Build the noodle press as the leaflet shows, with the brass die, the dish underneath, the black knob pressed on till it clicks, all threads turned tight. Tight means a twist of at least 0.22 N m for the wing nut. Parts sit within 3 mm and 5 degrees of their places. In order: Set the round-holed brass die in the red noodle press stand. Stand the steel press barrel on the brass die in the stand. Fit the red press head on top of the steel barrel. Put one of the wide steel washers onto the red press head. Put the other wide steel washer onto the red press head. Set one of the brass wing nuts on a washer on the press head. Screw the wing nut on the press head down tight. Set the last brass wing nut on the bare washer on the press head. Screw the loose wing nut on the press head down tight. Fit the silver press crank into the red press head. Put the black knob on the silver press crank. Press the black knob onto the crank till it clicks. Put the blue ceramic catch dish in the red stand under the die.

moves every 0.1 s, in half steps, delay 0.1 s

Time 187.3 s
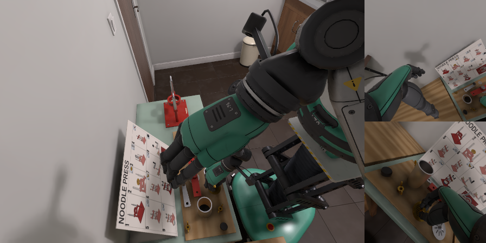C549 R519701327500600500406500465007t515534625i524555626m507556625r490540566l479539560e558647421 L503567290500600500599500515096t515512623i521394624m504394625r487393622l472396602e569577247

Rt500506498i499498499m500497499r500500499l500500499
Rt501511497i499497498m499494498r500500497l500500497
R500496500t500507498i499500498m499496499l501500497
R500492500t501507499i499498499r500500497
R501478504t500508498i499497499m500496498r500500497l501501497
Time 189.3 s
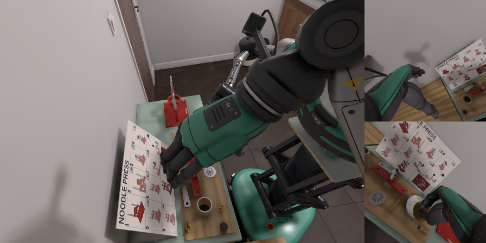C549 R508669385498600499403498475002t515537624i524552625m506555625r490542556l478542551e574615464 L503567290500600500599500515096t515512623i521394624m504394625r487393622l472396602e569577247

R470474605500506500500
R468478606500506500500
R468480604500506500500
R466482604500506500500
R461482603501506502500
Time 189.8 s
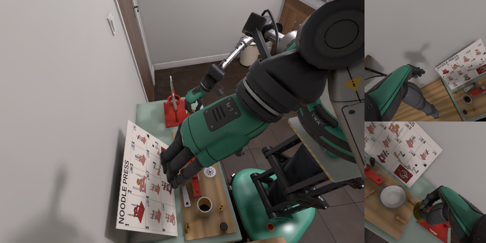C549 R500663411498600499402498479002t515537624i524552625m506555625r490542556l478542551e587598472 L503567290500600500599500515096t515512623i521394624m504394625r487393622l472396602e569577247

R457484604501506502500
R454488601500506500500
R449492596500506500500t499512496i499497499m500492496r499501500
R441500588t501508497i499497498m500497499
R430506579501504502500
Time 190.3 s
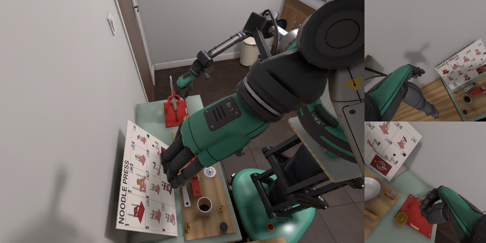C549 R489660437497600499401497484000t515543622i523551625m506551623r490543556l478542551e591593473 L503567290500600500599500515096t515512623i521394624m504394625r487393622l472396602e569577247

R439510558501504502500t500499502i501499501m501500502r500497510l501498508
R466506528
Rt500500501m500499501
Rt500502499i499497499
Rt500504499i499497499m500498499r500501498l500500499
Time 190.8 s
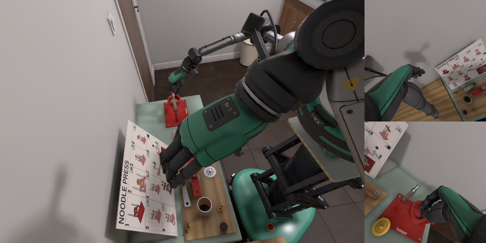C549 R479662446497600499401496486000t515541624i524551626m506551625r490540566l479539559e585599471 L503567290500600500599500515096t515512623i521394624m504394625r487393622l472396602e569577247

Rt500504499m500498499r500500497l500500498
Rr500500497l500500497
R504500499t500503499i499498499r500500498
R516500500501500502500t500497500i500504500m500504500r500501500l501500500
R534506495499500504500t500489500i501509500m500512500r500500502l500500502
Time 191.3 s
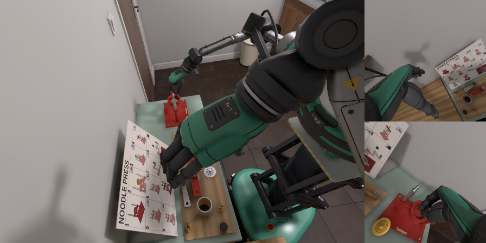C549 R479662446496600499401496486000t515541624i524551625m506551625r490540562l479540556e585599472 L503567290500600500599500515096t515512623i521394624m504394625r487393622l472396602e569577247

R557522487500500508500t500485500i501517501m500514500l500499503
R569540478499502513500i500513500m500512500r500500502l500500502
R566558468498502515500r500500502
R556572460498500515500l500500501
R541582458498500515500
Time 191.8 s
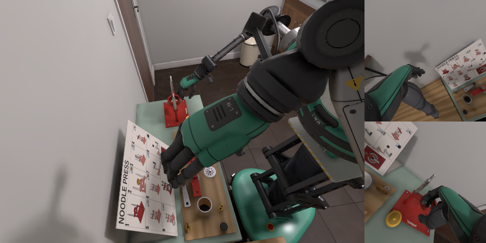C549 R493670441487599499402486487025t515527624i524567625m506567625r490540566l479539559e594589473 L503567290500600500599500515096t515512623i521394624m504394625r487393622l472396602e569577247

R527586462498502515500
R517582469498502515500
R510574477499500511500
R505552486500500506500
R498530494499500504500
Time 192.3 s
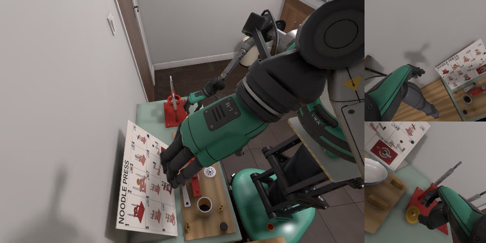C549 R499691433476597498404476488026t515526624i524567625m506567625r490540566l478539560e591597473 L503567290500600500599500515096t515512623i521394624m504394625r487393622l472396602e569577247

R498512501
R500504500
R500500500
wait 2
R498504501
R498512501
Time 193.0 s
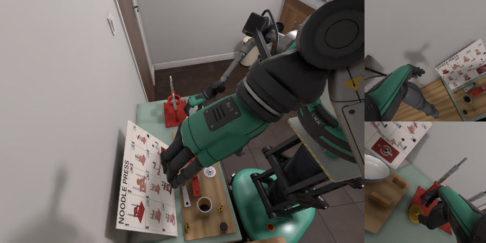C549 R498693433475597497404475488026t515526624i524567625m506567625r490540566l478539560e589600473 L503567290500600500599500515096t515512623i521394624m504394625r487393622l472396602e569577247

R498524501499500498500
R496532499
R494532500
R494528500498500501500
R496518501
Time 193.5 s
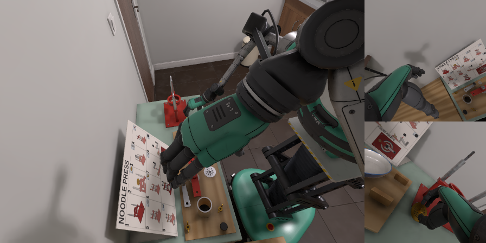C549 R497699433476597497404476488026t515526624i524567625m506567625r490540566l478539560e587604472 L503567290500600500599500515096t515512623i521394624m504394625r487393622l472396602e569577247

hold
R500500500
R500500500
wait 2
Rt500503500i500497500m500498500
Rt500505500i500495500m500496500
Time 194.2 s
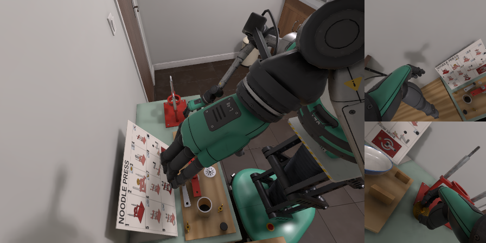C549 R497702433476597496404475488026t515526624i524567625m506567625r490540566l478539560e586605471 L503567290500600500599500515096t515512623i521394624m504394625r487393622l472396602e569577247

hold
Rt500504500i500495500m500496500
Rt500504500i500495500m500496500
Rt500504500i500495500m500496500
Rt500504500i500495500m500496500
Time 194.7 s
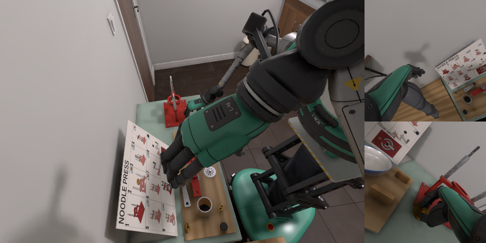C549 R497702433476597496404475488013t515532624i524559625m506561625r490540566l478539560e586605471 L503567290500600500599500515096t515512623i521394624m504394625r487393622l472396602e569577247

Rt500504500i500495500m500496500
Rt500505500i500494500m500496500
Rt500503500i499495500m500495500
Ri499498499m500499500
Rt500507497i499497498m500498498r500500499l501500499
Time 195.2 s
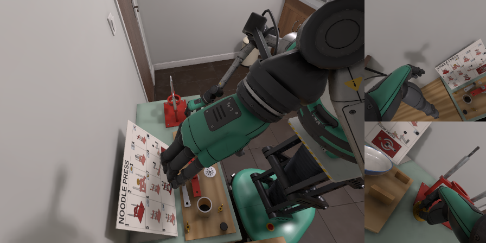C549 R497702433476597496404475488005t515535625i524553626m507556626r490540566l478539560e586605471 L503567290500600500599500515096t515512623i521394624m504394625r487393622l472396602e569577247

Rt501512495i499495497m499496497r500500497l501500497
Rt501514495i498493497m499494497
Ri498494498r500500497l501500497
R500494500t501512496r500500497
R500486500r500500497l501501498
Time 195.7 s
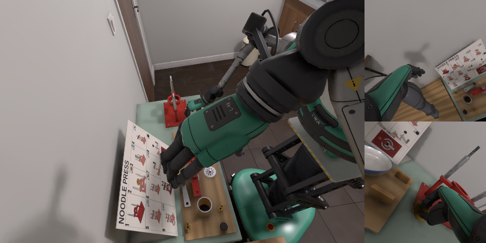C549 R497702433476597496404475488002t515537624i524553625m506556625r490540562l479539556e586605471 L503567290500600500599500515096t515512623i521394624m504394625r487393622l472396602e569577247

R498468501r500500497l500500498
R498446501501500498500
R497420503502500493500r500501497l500500498
R494402510501500489500
R491394519501500487500
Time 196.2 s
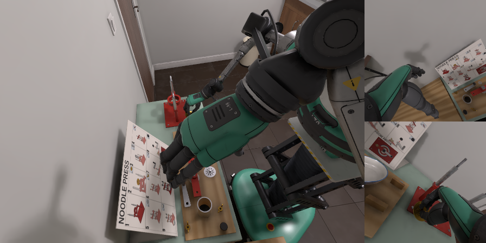C549 R496690433478598497403478488002t515537624i524553625m506556625r490540558l479539553e589600472 L503567290500600500599500515096t515512623i521394624m504394625r487393622l472396602e569577247

R482394525502500485500r500501499l500501499
R469406537502500485500
R455426547502498485500
R436454554500498485500r499501499l500501499
R420478550501500487500
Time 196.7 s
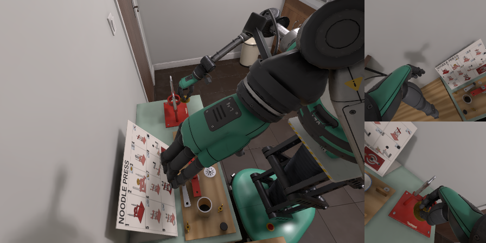C549 R489667442490599499401490488002t515537624i524553625m506556625r490541557l478541552e593591473 L503567290500600500599500515096t515512623i521394624m504394625r487393622l472396602e569577247

R420502536501500489500
R433514522502500491500e440550479
R459516509e456528483
R478508504e481516491
R496508501e495508497
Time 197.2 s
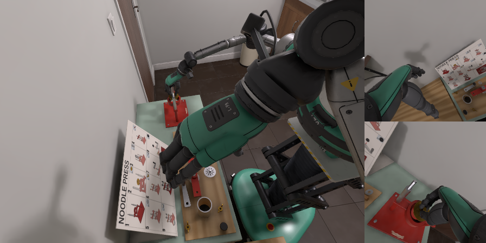C549 R473668449498600499401498488002t515537624i524553625m506556625r490542556l478541551e580603469 L503567290500600500599500515096t515512623i521394624m504394625r487393622l472396602e569577248

hold
hold
hold
hold
hold
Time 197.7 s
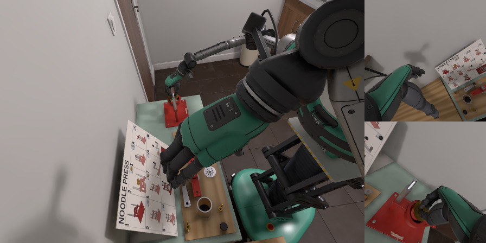C549 R473669450497600500401497488002t515537624i524553625m506556625r490542556l478541551e579604469 L503567290500600500599500515096t515512623i521394624m504394625r487393622l472396602e569577247

R502500499
R502502499498500501500
R502506499
R501508502
R500510500498500499500
R500510500
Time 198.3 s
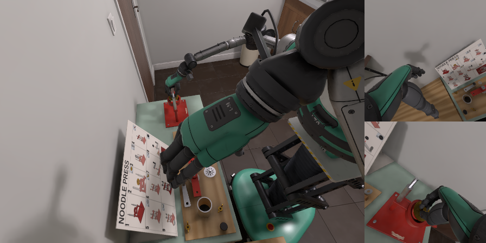C549 R473670450497600499401497488002t515537624i524553625m506556625r490542556l478541551e579604469 L503567290500600500599500515096t515512623i521394624m504394625r487393622l472396602e569577248

R502510499498500501500
R502510501
R502508499
R500508500
R500510500
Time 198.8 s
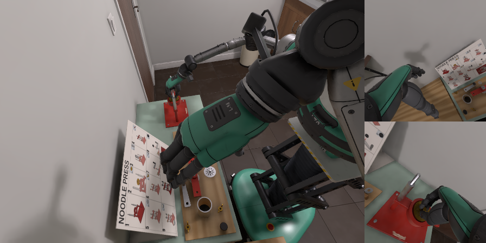C549 R473673450497600498401497488002t515537624i524553625m506556625r490542556l478541551e579605469 L503567290500600500599500515096t515512623i521394624m504394625r487393622l472396602e569577248

R500510500
R500510500
R500510500
R500510500
R500510500t501511497m500493497r500501499
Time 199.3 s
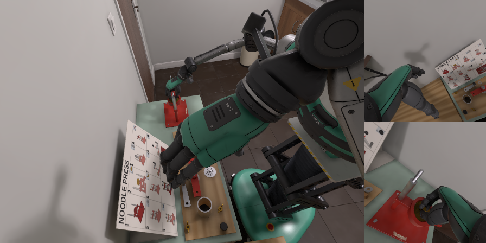C549 R473676450497600498401497488002t515537624i524553625m506556625r490542556l478541551e579606468 L503567290500600500599500515096t515512623i521394624m504394625r487393622l472396602e569577248

R500514500
R500500500
hold
hold
hold
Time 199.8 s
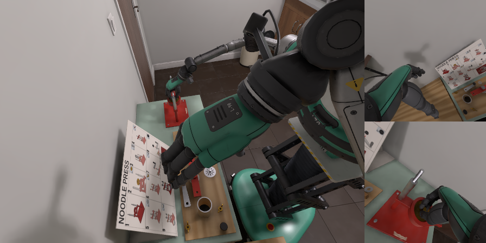C549 R473676450497600498401497488002t515537624i524553625m506556625r490543556l478541551e578606468 L503567290500600500599500515096t515512623i521394624m504394625r487393622l472396602e569577247

hold
hold
Rt500507498i499497499m500496498
R502500499t500501500i500499500m500499500
Rt500499500i500501500m500501500
Rt500498500i500501500m500501500
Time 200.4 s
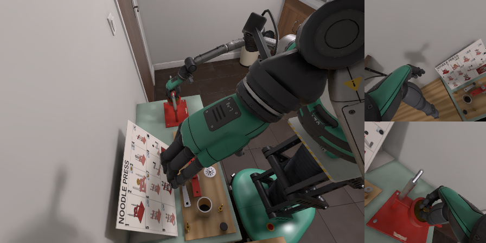C549 R473676450497600498401497488004t515537624i524554626m506557626r490543556l478541551e579606468 L503567290500600500599500515096t515512623i521394624m504394625r487393622l472396602e569577247

Rt500498500i500502500m500502500
Rt500497500i500503500m500503500
Rt500491500i500511500m500508500r500499502l500499501
Rt500489500i499512499m500508499r500499503l500499503
Rt500490500i500507500m500504500r500500505l501497504
Rt500493500r500500505l501499505
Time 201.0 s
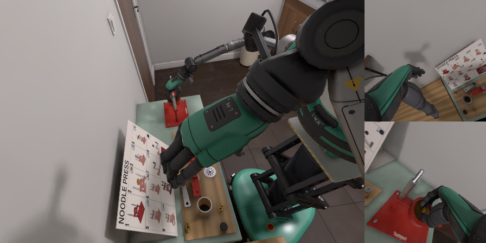C549 R473676450497600498401497488020t515530624i524564625m506565625r490542558l478541552e579606468 L503567290500600500599500515096t515512623i521394624m504394625r487393622l472396602e569577248

Rt500495500i500499500r500499503
R500494500r500500502l500500502
R502484499t500496501r500500502l500500502
R502472499r500500502
R501466502t500501501r500500502l501500502
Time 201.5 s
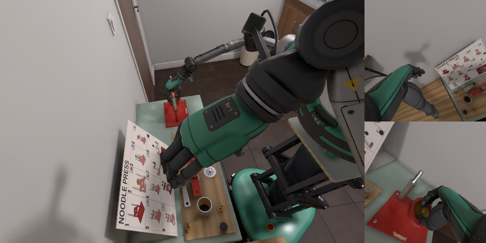C549 R473675450497600498401497488027t515524624i524565625m506566625r490541563l478539558e579606469 L503567290500600500599500515096t515512623i521394624m504394625r487393622l472396602e569577248

R498468501t500505500
R500476500r500499501
Rr500499501
hold
Rt500501500
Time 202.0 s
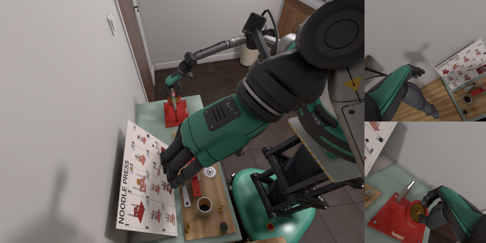C549 R473668450497600498401497488023t515527624i524565625m506566625r490541565l479539560e580604469 L503567290500600500599500515096t515512623i521394624m504394625r487393622l472396602e569577248

hold
Rt500498500i500503500m500502500
R510496499t500492500i500508500m500508500
R524490498t500487500i500513500m500513500
R549480491500498500500t500484500i500516500m500516500
R571472479t500483500i500517500m500517500
R585468461499496498500
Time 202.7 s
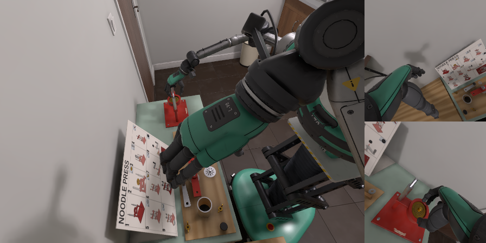C549 R478667449497600498401497488049t515515624i524579625m506579626r490540566l479539560e584600471 L503567290500600500599500515096t515512623i521394624m504394625r487393622l472396602e569577248

R585470440499494498500
R575476422499494498500
R561482411499494498500
R549488402499494498500
R541492398499494498500
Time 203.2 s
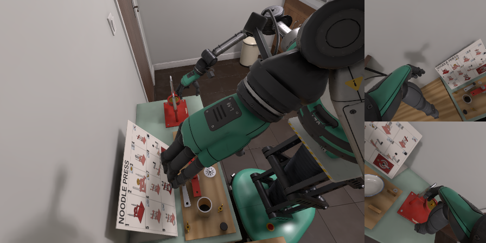C549 R497660434497600498401497484072t515504624i524590625m506590625r490540566l479539560e596588474 L503567290500600500599500515096t515512623i521394624m504394625r487393622l472396602e569577248

R534494394499496498500
R528496393499494498500
R523498392500494500500
R519500392502494499500
R516502390502494499500
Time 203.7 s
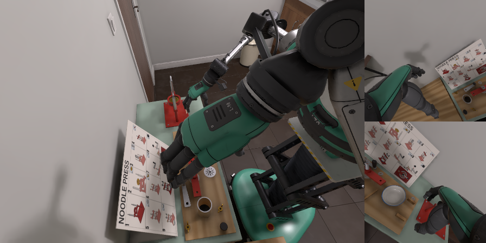C549 R505659408498600498402498479072t515504624i524590625m506591625r490540566l479539560e590594473 L503567290500600500599500515096t515512623i521394624m504394625r487393622l472396602e569577248

R512504389e425568466
R509506388500496500500
R509506386500494500500
R509510386499494498500
R506510389500494500500
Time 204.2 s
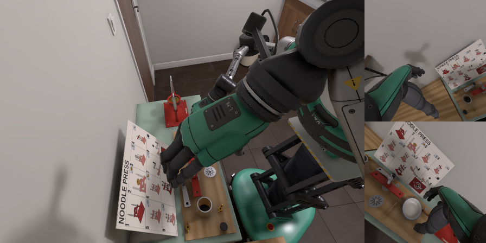C549 R508660380499600499403499475072t515504624i524590625m506591625r490540566l479539560e571612463 L503567290500600500599500515096t515512623i521394624m504394625r487393622l472396602e569577247

R504510389500494500500
R502510390500494500500e433546412
R500512390500494500500e440538406
R500514390500494500500e448532404
R500514390500494500500e455528402
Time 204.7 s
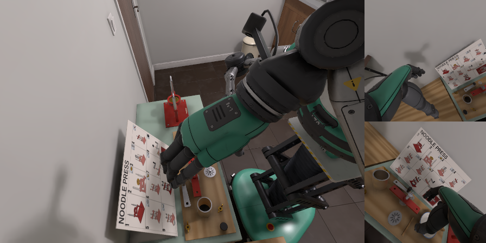C549 R508663352500600499405500470072t515504624i524590625m506591625r490540566l479539560e553625442 L503567290500600500599500515096t515512623i521394624m504394625r487393622l472396602e569577248

R498516391e461522401
R496518393500496500500
R494522392501494502500
R495528394501494502500
R495532394500494500500
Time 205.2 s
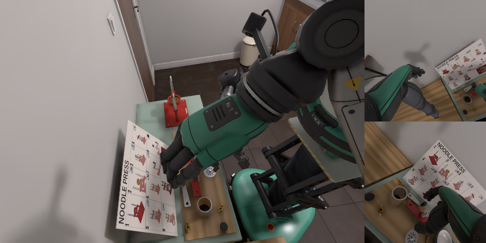C549 R508667324500600500406500466072t515504624i524590625m506591625r490540566l479539560e544631417 L503567290500600500599500515096t515512623i521394624m504394625r487393622l472396602e569577248

R495538410
R494540431498498501500
R496534462e503504466
R498524484
R499512498
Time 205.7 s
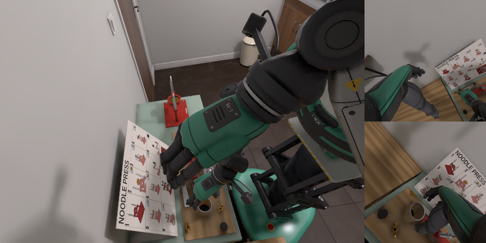C549 R506676304501600501407501463072t515504624i524590625m506591625r490540566l479539560e544633398 L503567290500600500599500515096t515512623i521394624m504394625r487393622l472396602e569577248

R500506500
hold
hold
hold
hold
R501506502
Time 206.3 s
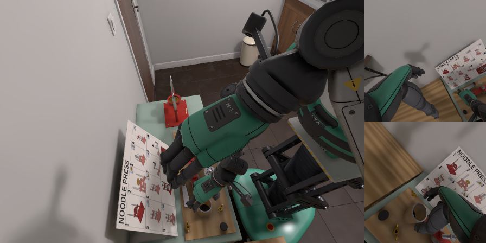C549 R506678304500600500407500463072t515504624i524590625m506591625r490540566l479539560e544634398 L503567290500600500599500515096t515512623i521394624m504394625r487393622l472396602e569577247

R499516502
R499530502
R498540501
R500542500
R500536500
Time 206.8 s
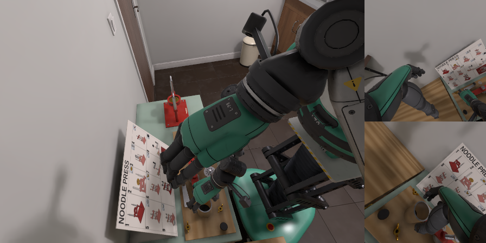C549 R506683304500600500407500463072t515504624i524590625m506591625r490540566l479539560e545635398 L503567290500600500599500515096t515512623i521394624m504394625r487393622l472396602e569577247

R500524500
R500512500
hold
hold
hold
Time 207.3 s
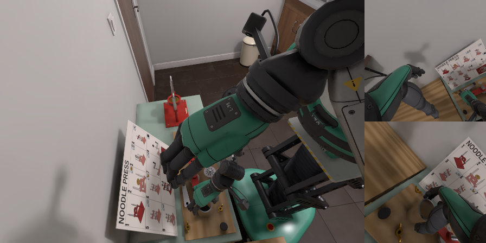C549 R506689304500600500407500463072t515504624i524590625m506591625r490540566l479539560e546637397 L503567290500600500599500515096t515512623i521394624m504394625r487393622l472396602e569577247

Rt500506500i500495500m500495500
hold
Rt500505500i500495500m500495500
Rt500505500i500495500m500495500
Ri500495500m500495500
Rt500504500i500495500m500495500
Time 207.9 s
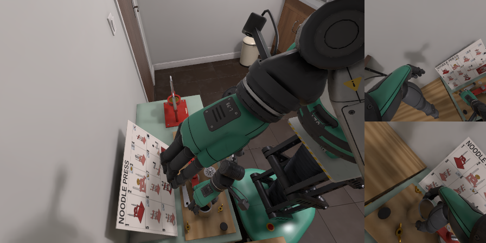C549 R506689304500600500407500463057t515511624i524583625m506583626r490540566l479539560e546637397 L503567290500600500599500515096t515512623i521394624m504394625r487393622l472396602e569577247

Rt500499500i500495500m500495500
Ri500495500m500499500
Rt500505500i500499500m500498499
Rt501514499i500497500m500496499r500500498l500500498
Rt501521497i499494499m500492498r500500497
Ri499492499m500491498r500500497l501500497
R500498500t501520497i499490499m500489498r500500497
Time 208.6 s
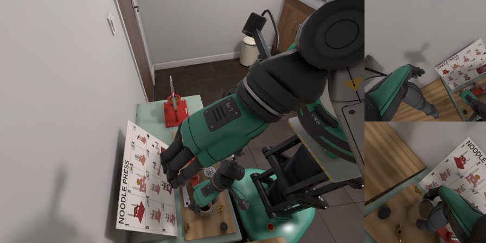C549 R506689304500600500407500463051t515513624i524579626m506580625r490540564l479539558e546637397 L503567290500600500599500515096t515512623i521394624m504394625r487393622l472396602e569577247

R500492500r500500497l501501497
R505480503r500500497
R512460505r500500497l500500498
R523444517r500501497l500500498e489484522
R537430531500502500500e488482534
